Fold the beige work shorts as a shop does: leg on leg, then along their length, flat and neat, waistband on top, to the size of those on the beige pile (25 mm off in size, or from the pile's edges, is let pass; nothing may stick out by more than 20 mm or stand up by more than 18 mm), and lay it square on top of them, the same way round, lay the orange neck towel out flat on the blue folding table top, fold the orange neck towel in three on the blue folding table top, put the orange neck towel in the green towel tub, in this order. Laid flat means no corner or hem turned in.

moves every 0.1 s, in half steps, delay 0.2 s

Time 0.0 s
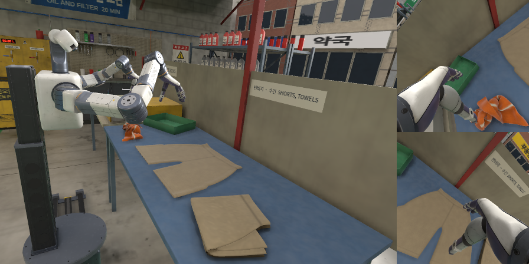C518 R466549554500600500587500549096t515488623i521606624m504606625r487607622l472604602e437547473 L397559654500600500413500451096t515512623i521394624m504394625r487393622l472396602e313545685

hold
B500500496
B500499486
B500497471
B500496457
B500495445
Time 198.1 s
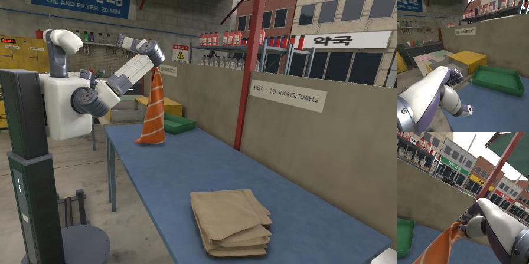C518 R432506623545581537579445526000t515537625i522551626m505552627r487547622l472549609e443494533 L357563647558576529512527405069t515495624i521411625m504411626r487410621l472408608e252548631

R511490522498534501500e433474535 L558478455499482477500e609472532
R511490522500534500500e431480536 L558476455499484477500e607450521
R508490522500532500500e431488539 L557476456499484477500e604438510
R508488522501532502500e436500545 L555478457498482478500e607436501
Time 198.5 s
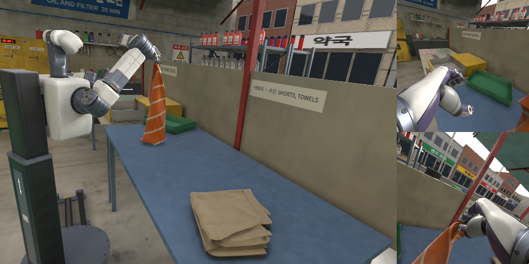C518 R434504627551582525584446508000t515537625i522551626m505553627r487547622l472549609e430488539 L369558638566566536528524407069t515495624i521411625m504411626r487410621l472408608e272545638

R508488522501532502500 L555478457498482478500e606436493
R511490522500532500500 L555478457498484478500e598426481
R511490522500530500500 L554480458499486480500e590412468
R508492519500526500500 L549480462499486480500e581410457
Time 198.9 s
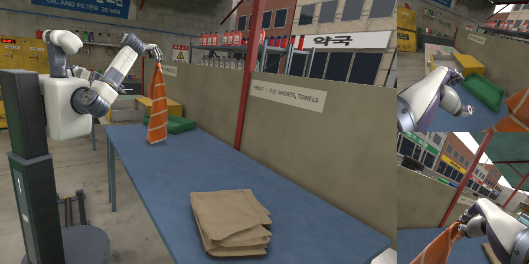C518 R435502630554583515584447491000t515537625i522551626m505553627r487547622l472549609e417487548 L379554631570557543540518410069t515495624i521411625m504411626r487410621l472408608e293533639

R503494510500516500500 L548480464499484480500e577418452
Rt506541478 L545480463499486480500e573432450
L543482464499488483500e567444450
L543482467500488484500e559454452
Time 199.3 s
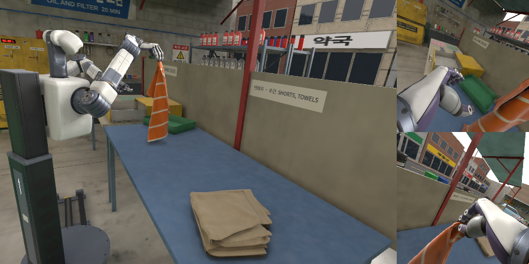C518 R437500634555583505582447477000t514537625i522550626m505553627r487548622l472549609e408493558 L389549623572547550552511415069t515495624i521411625m504411626r487410621l472408608e310516632

L538484471499488486500e551464455
L534486475500490487500e545470458
L531488477498492488500e539470460
L525490480500494490500e531472462
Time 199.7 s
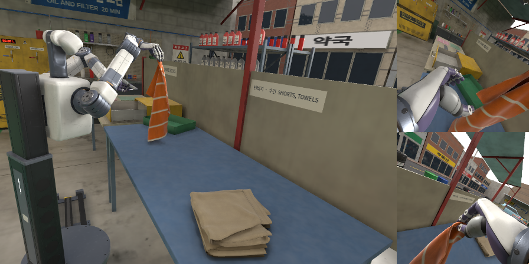C518 R437500634556583505581447476000t514537625i522550626m505553627r487548622l472549609e408493558 L399545616573538557561504421069t515495624i521411625m504411626r487410621l472408608e323506622

L515492487499496493500e518480472
hold
hold
hold
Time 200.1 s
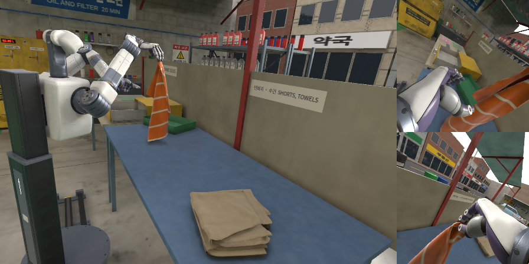C518 R437500633556583505581447476000t514537625i522550626m505553627r487548622l472549609e408493558 L403543613572534560564500423069t515495624i521411625m504411626r487410621l472408608e329501615

L500500500
hold
hold
hold
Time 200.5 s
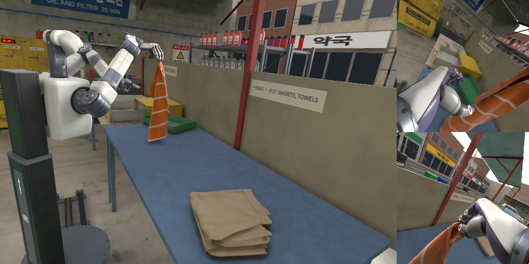C518 R437500634556583505581447476000t514537625i522550626m505553627r487548622l472549609e408493558 L403543613572534560564500423069t515495624i521411625m504411626r487410621l472408608e329501614

hold
hold
hold
hold
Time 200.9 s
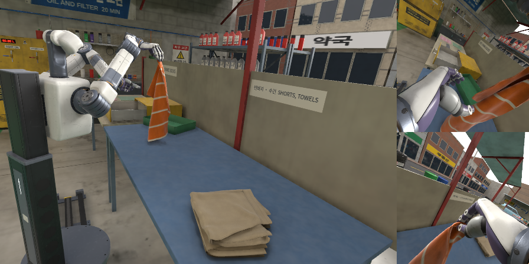C518 R437500634556583505581447476000t514537625i522550626m505553627r487548622l472549609e408493558 L403543613572534560564500423069t515495624i521411625m504411626r487410621l472408608e329501614

hold
hold
hold
hold
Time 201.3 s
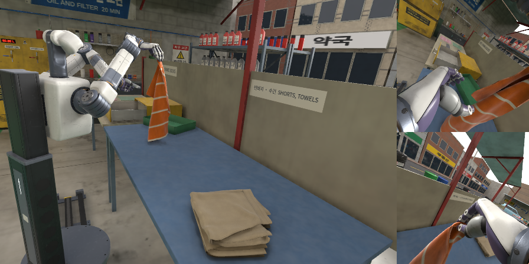C518 R437500634556583505581447476000t514537625i522550626m505553627r487548622l472549609e408493558 L403543613572534560564500423069t515495624i521411625m504411626r487410621l472408608e329501614

hold
hold
hold
hold
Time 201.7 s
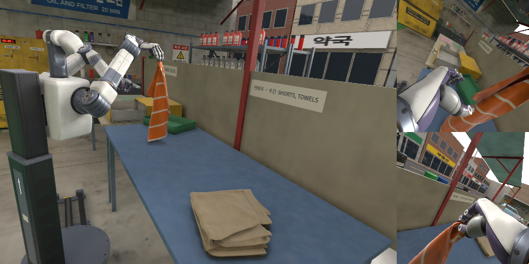C518 R437500634556583505581447476000t514537625i522550626m505553627r487548622l472549609e408493558 L403543613572534560564500423069t515495624i521411625m504411626r487410621l472408608e329501614

hold
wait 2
L508506506502500499500t500489500i500511500m500511500r500512500l500513501e503498495
L514512514503500497500t500488500i500512500m500512500r500513500l500515501e505494491
L522516521505500496500t500488500i500512500m500512500r500512500l500512500e509488485
